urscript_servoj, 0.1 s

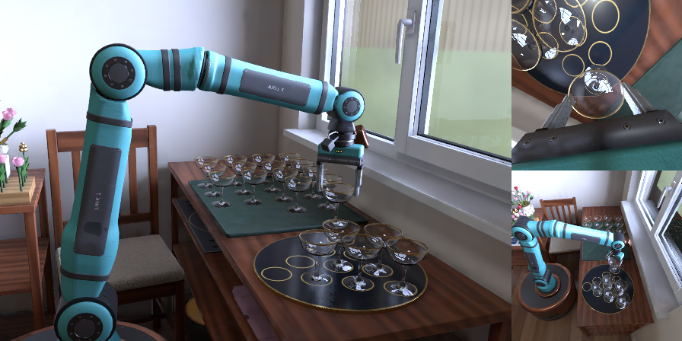R joints -30 5 97 0 77 -56, 619 322 929, 0 0 -100, -100 8 0, 86. Base. Camera 743 -934 1295, -26 93 -25, 96 28 3
servoj([-0.5220, 0.0858, 1.7000, 0.0045, 1.3509, -0.9736])
rq_move(55)
set_base([0.000, 0.000, 0.0000])

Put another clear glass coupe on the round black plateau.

servoj([-0.4515, 0.1419, 1.6559, 0.0030, 1.3434, -1.0631])
rq_move(65)
set_base([0.000, 0.000, 0.0002])
